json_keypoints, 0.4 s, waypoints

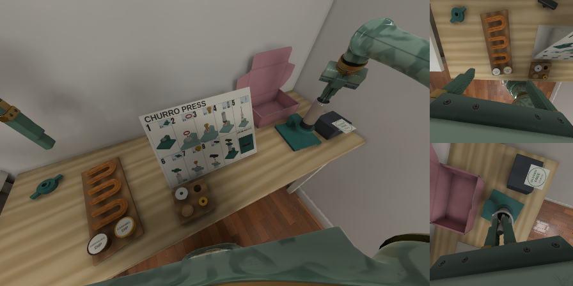R 546 -532 1046, 19 -19 -96, -69 -72 0, 9. L 362 329 1159, 0 0 -100, 7 -100 0, 110. Base. Camera 140 -14 1369, 61 -11 -78, -18 -98 0
{"right": {"points": [523.2, -509.6, 1161.7, 556.6, -521.3, 1046.1, 536.3, -542.3, 1046.1]}, "left": {"points": [362.0, 329.2, 1278.7, 366.0, 264.2, 1158.8, 357.4, 393.9, 1158.6]}, "base": [0.0, 0.0, 0.000]}

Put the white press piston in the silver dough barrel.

{"right": {"points": [522.3, -508.8, 1158.1, 565.2, -511.1, 1042.6, 526.1, -551.6, 1042.6]}, "left": {"points": [370.6, 336.2, 1271.1, 373.3, 291.1, 1151.1, 367.3, 380.9, 1151.0]}, "base": [0.0, 0.1, 0.000]}
